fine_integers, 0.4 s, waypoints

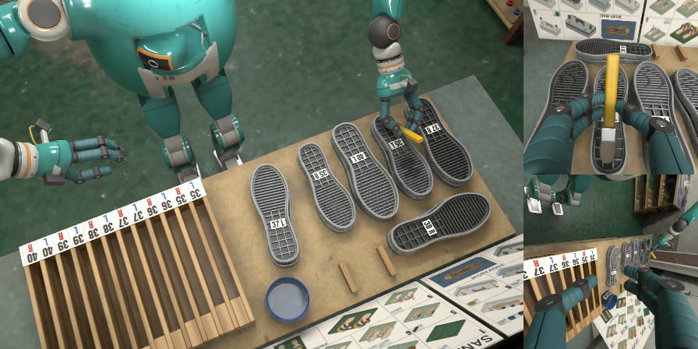R 397 -204 307, 1 71 -70, -1 70 71, 36, tips 0 -27 146, 12 26 147, -12 26 147. L 484 442 118, 75 0 -67, 0 -100 0, 10, tips 0 13 145, 12 -14 146, -12 -14 146. Base. Camera 842 -56 1118, -35 13 -93, 38 92 -2
39670,-20354,30658,-73,28923,12067,3620,0,-2730,14577,1152,2600,14676,-1152,2601,14676,48362,44173,11811,28675,77,12828,990,0,1307,14518,1152,-1388,14603,-1151,-1399,14582,0,0,0

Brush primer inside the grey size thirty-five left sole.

39679,-20359,30672,-75,28922,12062,3578,0,-2727,14583,1151,2568,14704,-1152,2568,14704,50817,43020,11541,28687,77,12762,0,0,-957,13346,1151,491,13720,-1151,378,13860,22,14,1
